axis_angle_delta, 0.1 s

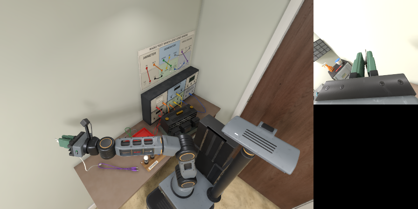R 515 -337 486, 69 -72 5, -68 -67 -31, 11. Base. Camera 437 188 1039, -46 -57 -68, -79 62 1

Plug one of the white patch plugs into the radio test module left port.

position: -1.4 0.2 7.4; rotation: -0.67 -0.35 0.66 12.1; gripper: 0.0
base: 0.0 0.0 0.0
